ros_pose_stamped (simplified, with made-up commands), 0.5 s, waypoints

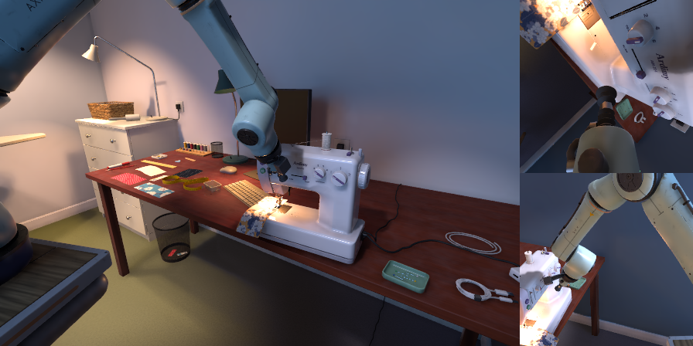R 733 -461 240, 53 -25 -81, 64 -52 57, 40. Camera 62 -578 494, 91 25 -33, 25 -97 -2
pose: {position: {x: 0.7332, y: -0.4612, z: 0.2402}, orientation: {x: 0.851, y: 0.427, z: 0.189, w: 0.241}}
gripper: {position: 0.0400}

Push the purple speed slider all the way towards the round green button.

pose: {position: {x: 0.7374, y: -0.4942, z: 0.2274}, orientation: {x: 0.851, y: 0.427, z: 0.189, w: 0.241}}
